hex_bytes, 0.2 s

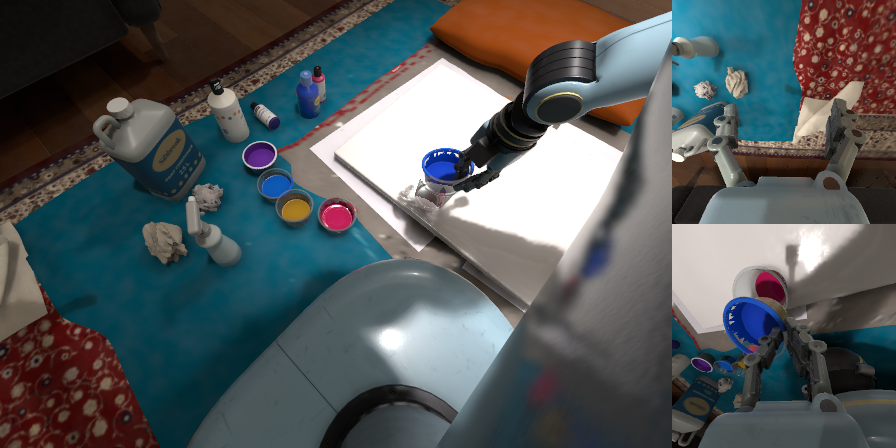R 239 455 302, -7 99 10, 52 12 -85, 3. L -481 321 70, 3 100 -4, -70 0 -72, 104. Head -46 65. Camera 666, 0 91 42, 100 0 0

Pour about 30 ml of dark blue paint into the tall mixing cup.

89A8A27CE6FC800801FFF800800800800800800000800800
